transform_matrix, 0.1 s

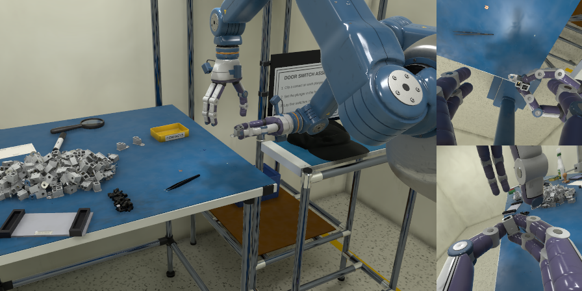R 582 167 128, 0 100 0, 95 0 -31, 2, tips 0 -11 145, 12 13 148, -12 5 144. L 601 207 177, -9 3 -99, 31 -95 -6, 105, tips 0 62 146, 12 -60 147, -12 -59 147. Camera -349 734 564, 81 -43 -40, -46 -89 1
right matrix: 0.312 0.950 -0.003 0.582 0.003 0.002 1.000 0.167 0.950 -0.312 -0.002 0.128; gripper: 0.002; thumb: 0.000 -0.011 0.145; index: 0.012 0.013 0.148; middle: -0.012 0.005 0.144
left matrix: 0.947 0.308 -0.095 0.601 0.312 -0.950 0.034 0.207 -0.080 -0.062 -0.995 0.177; gripper: 0.105; thumb: 0.000 0.062 0.146; index: 0.012 -0.060 0.147; middle: -0.012 -0.059 0.147

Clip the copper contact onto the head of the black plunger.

right matrix: 0.312 0.950 -0.003 0.582 0.002 0.002 1.000 0.167 0.950 -0.312 -0.002 0.128; gripper: 0.000; thumb: 0.000 -0.003 0.142; index: 0.012 0.004 0.145; middle: -0.012 0.004 0.144
left matrix: 0.988 0.137 -0.076 0.615 0.140 -0.989 0.042 0.226 -0.070 -0.052 -0.996 0.175; gripper: 0.089; thumb: 0.000 0.056 0.146; index: 0.012 -0.048 0.147; middle: -0.012 -0.047 0.147
